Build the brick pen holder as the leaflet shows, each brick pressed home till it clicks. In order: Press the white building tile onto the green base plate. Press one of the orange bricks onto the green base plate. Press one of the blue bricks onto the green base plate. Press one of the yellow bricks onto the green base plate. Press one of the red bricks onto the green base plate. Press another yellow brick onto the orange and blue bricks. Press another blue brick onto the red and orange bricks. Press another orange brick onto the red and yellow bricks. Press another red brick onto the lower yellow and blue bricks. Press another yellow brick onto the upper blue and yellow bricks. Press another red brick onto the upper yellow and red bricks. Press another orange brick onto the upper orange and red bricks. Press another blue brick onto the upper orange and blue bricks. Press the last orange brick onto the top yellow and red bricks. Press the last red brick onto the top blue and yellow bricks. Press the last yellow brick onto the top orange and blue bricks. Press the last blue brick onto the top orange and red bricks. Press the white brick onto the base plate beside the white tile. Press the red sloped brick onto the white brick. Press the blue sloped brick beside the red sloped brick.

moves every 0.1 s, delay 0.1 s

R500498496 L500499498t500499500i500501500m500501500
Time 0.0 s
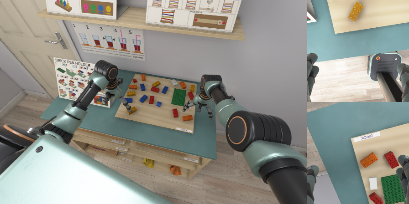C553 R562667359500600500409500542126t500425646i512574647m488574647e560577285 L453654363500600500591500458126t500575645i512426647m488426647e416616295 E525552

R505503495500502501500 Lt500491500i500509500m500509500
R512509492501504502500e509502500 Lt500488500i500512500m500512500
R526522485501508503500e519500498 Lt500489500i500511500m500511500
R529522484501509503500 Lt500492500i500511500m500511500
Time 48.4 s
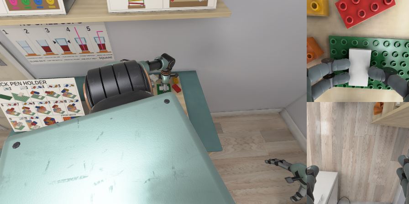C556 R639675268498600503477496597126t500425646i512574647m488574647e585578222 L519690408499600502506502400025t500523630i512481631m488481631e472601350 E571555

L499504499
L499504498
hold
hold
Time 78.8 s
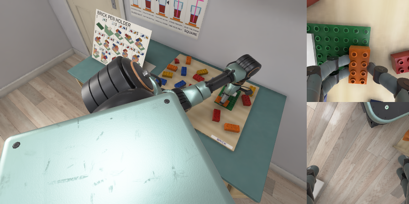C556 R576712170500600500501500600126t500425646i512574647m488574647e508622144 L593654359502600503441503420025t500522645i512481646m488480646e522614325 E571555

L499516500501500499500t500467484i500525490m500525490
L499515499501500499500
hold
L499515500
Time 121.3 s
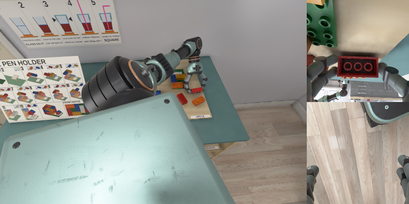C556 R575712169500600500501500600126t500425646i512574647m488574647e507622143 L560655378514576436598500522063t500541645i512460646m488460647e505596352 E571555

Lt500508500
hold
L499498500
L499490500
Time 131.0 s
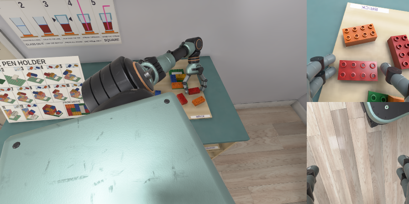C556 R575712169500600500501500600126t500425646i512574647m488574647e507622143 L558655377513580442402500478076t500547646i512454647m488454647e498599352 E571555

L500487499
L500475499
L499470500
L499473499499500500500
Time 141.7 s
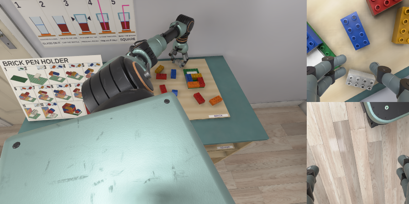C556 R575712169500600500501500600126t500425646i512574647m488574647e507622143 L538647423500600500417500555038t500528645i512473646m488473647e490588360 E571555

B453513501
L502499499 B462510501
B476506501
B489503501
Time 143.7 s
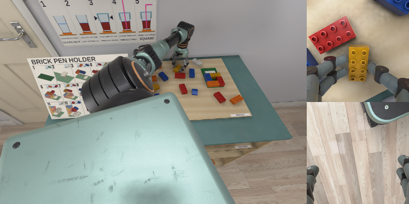C556 R575712169500600500501500600126t500425646i512574647m488574647e507622143 L540655423500600500417500555030t500524645i512476647m488477647e494591358 E571555

Lt500499500i500501500m500501500
Lt500487496i500510497m500510497
Lt500473489i500518493m500518493
Lt500466482i500525489m500525489
L500496499m500525489
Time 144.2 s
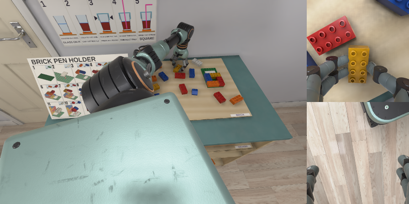C556 R575712169500600500501500600126t500425646i512574647m488574647e507622143 L540656423500600500417500555026t500522645i512479647m488479646e494591358 E571555

L500483499t500468483i500526489m500526489
L501470498
L506469494500497500500
L514476488500493500500
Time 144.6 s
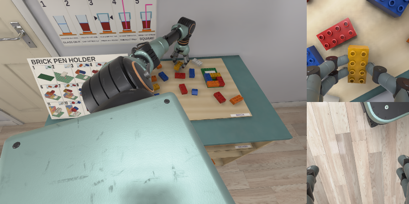C556 R575712169500600500501500600126t500425646i512574647m488574647e507622143 L540648423500600500416500555025t500521645i512479646m488479646e492589359 E571555

L528483480500488500500
L539489473500484500500
L544494469500482500500
L544496468500481500500
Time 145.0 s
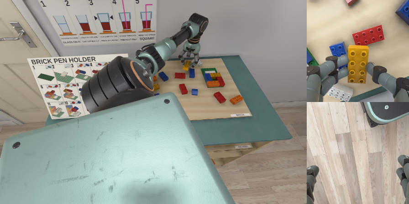C556 R575712169500600500501500600126t500425646i512574647m488574647e507622143 L553642414500600500407500538025t500521645i512479646m488479646e496591358 E571555

L543498468500481500500
L543501469500481500500
L543503469500481499500
L540505470500482500500
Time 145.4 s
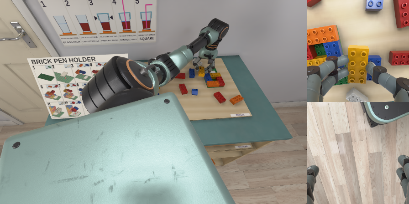C556 R575712169500600500501500600126t500425646i512574647m488574647e507622143 L572642401500600500401500510025t500521645i512479646m488479646e510595351 E571555

L529505478500487500500
L519506486500492499500
L507507494
L501507498
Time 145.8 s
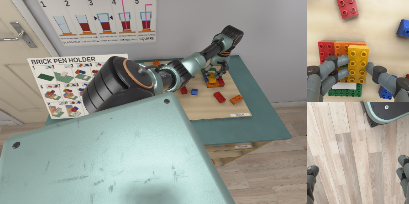C556 R575712169500600500501500600126t500425646i512574647m488574647e507622143 L583645393500600500400500493025t500521645i512479646m488479646e521597345 E571555

L499504499500500500500
hold
hold
L499498500
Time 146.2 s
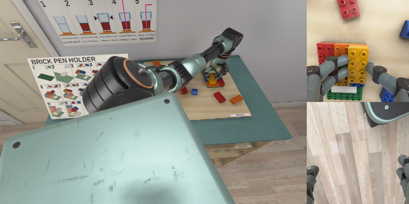C556 R575712169500600500501500600126t500425646i512574647m488574647e507622143 L584647393500600500400500493025t500521645i512479646m488479646e521597344 E571555

hold
L498500501500500499500
L497502501501500498500
L497503501
L499504500500500499500
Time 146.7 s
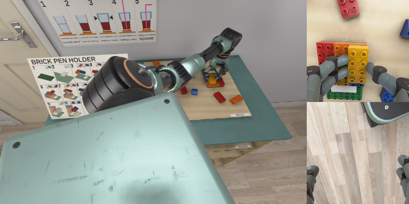C556 R575712169500600500501500600126t500425646i512574647m488574647e507622143 L583647393501600500400501493025t500521645i512479646m488479646e520598344 E571555

L500507499
L500512498
L499517498500500499500
L499519499
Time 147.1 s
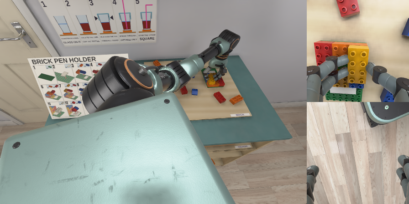C556 R576712170500600500501500600126t500425646i512574647m488574647e508622144 L584649394502600501400502493025t500521644i512479646m488479646e520598345 E571555

L499518499500500499500
L499518499500500499500
L499517499499500499500
L499517499
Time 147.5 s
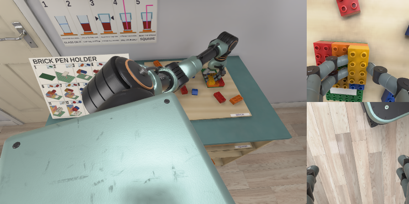C556 R576712170500600500501500600126t500425646i512574647m488574647e508622145 L584650395506600503400506493025t500521644i512479646m488479646e519600346 E571555

hold
hold
L499510499498500503500t500483494i500514496m500514496
L500503499498500504500t500499500i500501500m500501500
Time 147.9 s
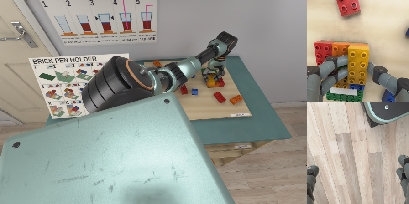C556 R576712170500600500501500600126t500425646i512574647m488574647e508622145 L584650395506600503400506493025t500521644i512479646m488479646e518600346 E571555

L500500499498500503500t500502500i500499500m500499500
L499497499499500502500t500502500i500497500m500497500
Lt500502500i500497500m500497500
L499494499
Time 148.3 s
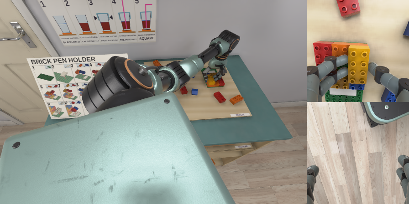C556 R575712169500600500501500600126t500425646i512574647m488574647e507622143 L583649393502600500400502493031t500524644i512477646m488477646e519598344 E571555

L499485499
L498477500t500501500i500498500m500498500
L493478505500501500500t500502500i500498500m500498500
L486484511500503501500m500498500
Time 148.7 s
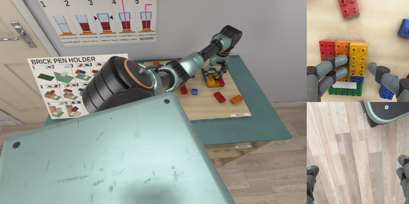C556 R575712169500600500501500600126t500425646i512574647m488574647e507622143 L583643394502600501400502493034t500526645i512475646m488475646e519598345 E571555

L474492521500506501500t500502501
L465498530500508501500i500499500
L461504533499508501500
L463508531499508501500
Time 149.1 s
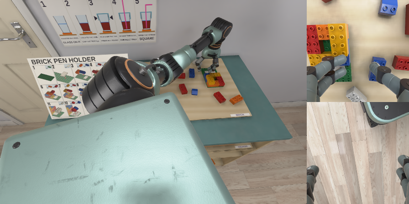C556 R575712169500600500501500600126t500425646i512574647m488574647e507622143 L571641404501600500400501502038t500528645i512473646m488473646e513595350 E571555

L472513523500506501500
L482514514501504500500
L492510506
L497503501
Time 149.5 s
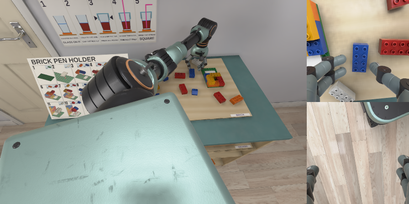C556 R575712169500600500501500600126t500425646i512574647m488574647e507622143 L561647413500600500401500510038t500528645i512473646m488473646e507592354 E571555

hold
hold
L499511500
L499522500t500496500i500503500m500504500
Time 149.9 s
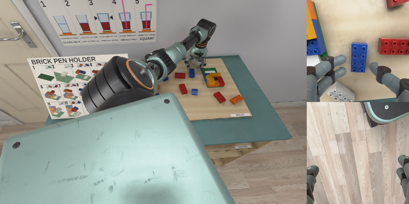C556 R575712169500600500501500600126t500425646i512574647m488574647e507622143 L561647413500600500401500510038t500528645i512473646m488473646e507592354 E571555

L499520499t500495500i500504500
L499511499t500495500m500504500
L499506499t500495500i500504500m500504500
Lt500501500i500504500m500504500
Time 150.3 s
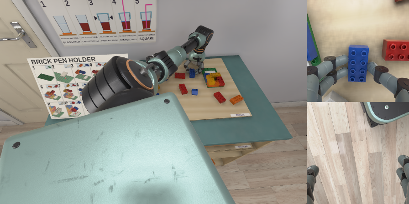C556 R575712169500600500501500600126t500425646i512574647m488574647e507622143 L561655413500600500401500510030t500524646i512476646m488477646e508594353 E571555

Lt500499500i500499500m500501500
Lt500487495i500508497m500509497
Lt500473489i500517494m500518494
Lt500467483i500525490m500525490
L499496499
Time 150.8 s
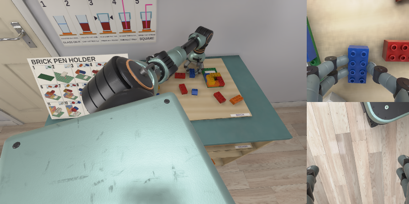C556 R575712169500600500501500600126t500425646i512574647m488574647e507622143 L561656413500600500401500510026t500521645i512478646m488478646e508594353 E571555

L499486499i500526490m500526489
L500474499500499500500
L505467496500493500500
L512465491500483500500
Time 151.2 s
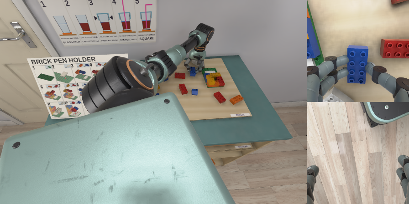C556 R575712169500600500501500600126t500425646i512574647m488574647e507622143 L561651413500600500400500510025t500520644i512478646m488478646e507593354 E571555

L522470484500468500500
L531479478500456500500
L536487475500451500500
L536492476500450500500
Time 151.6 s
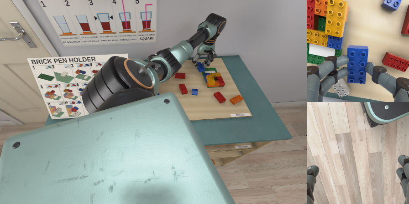C556 R575712169500600500501500600126t500425646i512574647m488574647e507622143 L570639407500600500406500467025t500520644i512478646m488478646e513592352 E571555

L535496476500449500500
L535500476500449500500
L535503476500450500500
L532504478500454500500
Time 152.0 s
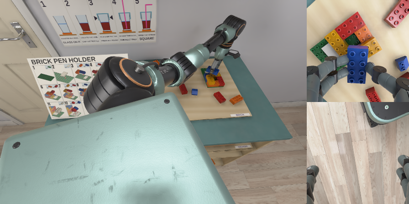C556 R575712169500600500501500600126t500425646i512574647m488574647e507622143 L585637397499600500453500412025t500520644i512478646m488478646e526591346 E571555

L524506482500465499500
L514506489501478499500
L505507495501489500500
L501506499
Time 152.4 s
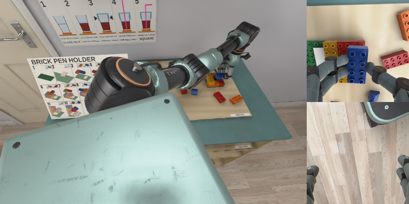C556 R575712169500600500501500600126t500425646i512574647m488574647e507622143 L596640390499600500503500400025t500520644i512478646m488478646e533589341 E571555

L499504499
hold
hold
hold
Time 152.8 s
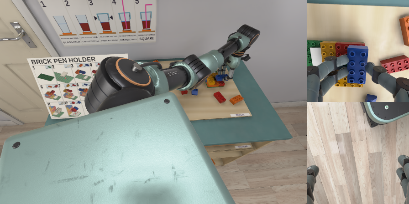C556 R575712169500600500501500600126t500425646i512574647m488574647e507622143 L597642390499600500506500400025t500520644i512478646m488478646e534589341 E571555

L498502500501500500500
L497505500502500500500
L497509499
L498512499501499500500
L498509499
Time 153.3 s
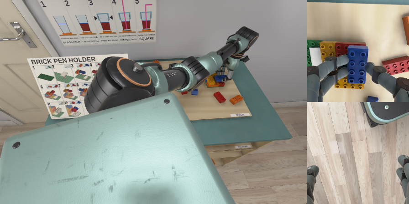C556 R575712169500600500501500600126t500425646i512574647m488574647e507622143 L596644390499600502506502400025t500520644i512478646m488478646e533590340 E571555

L498506499
L498503499
L498504499
L499507499
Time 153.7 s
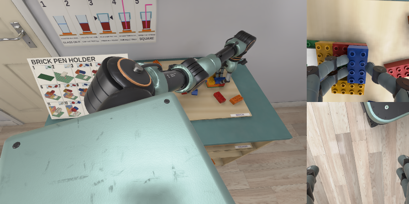C556 R575712169500600500501500600126t500425646i512574647m488574647e507622143 L596648390499600503507503400025t500520644i512478646m488478646e533591340 E571555

L500511499
L499516499501500500500
L499520499t500471486m500527489
L499519500501500501500t500470484i500525490m500525490
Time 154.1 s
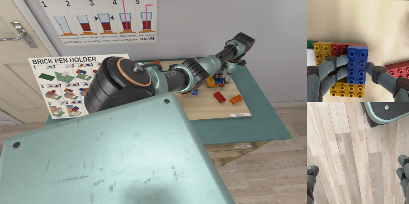C556 R576712170500600500501500600126t500425646i512574647m488574647e508622144 L596650391500600504507504400025t500520644i512478646m488478646e534591340 E571555

L499519500502500501500
hold
L499518500
hold
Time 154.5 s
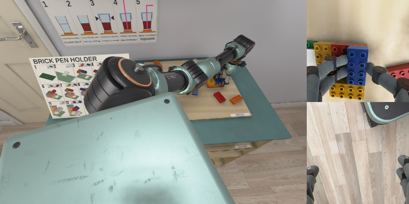C556 R576712170500600500501500600126t500425646i512574647m488574647e508622145 L597650391500600508507507401025t500519643i512478645m488478645e534593340 E571555

hold
L499510500497501501500t500484494i500513496m500514496
L499503500496501501500t500501500i500501500m500501500
L499500501496500501500t500502500i500499500m500499500
L499497500t500502500i500498500m500498500
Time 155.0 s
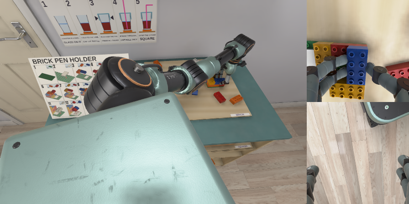C556 R576712170500600500501500600126t500425646i512574647m488574647e508622144 L596650390500600505506505400026t500520643i512477645m488477646e533593340 E571555

L499495499499500500500t500501500i500498500m500498500
L498493499
L498485499
L498479500
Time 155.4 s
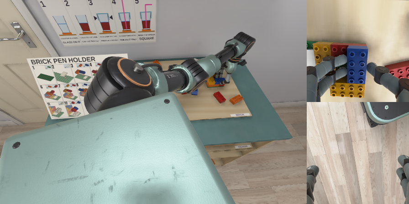C556 R575712169500600500501500600126t500425646i512574647m488574647e507622143 L596649390499600503507503400031t500523644i512475646m488475646e533592340 E571555

L493480502t500502500m500499500
L484487506499500500500t500504501i500499500
L470493511i500498501m500498501
L460497516499500500500t500503502
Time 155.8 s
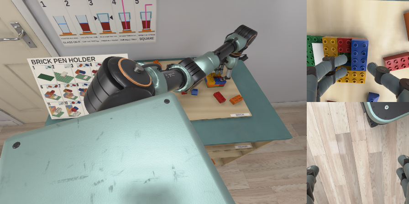C556 R575712169500600500501500600126t500425646i512574647m488574647e507622143 L593642391499600503507503400033t500525644i512474646m488474646e530592342 E571555

L455501518498500500500t500502501
L458503517
L469504512t500501500
L481503507499500500500
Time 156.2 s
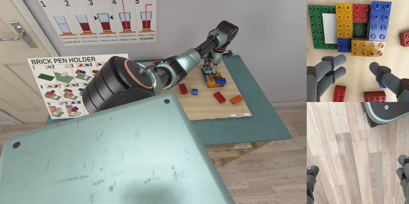C556 R575712169500600500501500600126t500425646i512574647m488574647e507622143 L576642398500600501506501400038t500528645i512473646m488473647e515596348 E571555

L492501503
hold
L499499499
hold
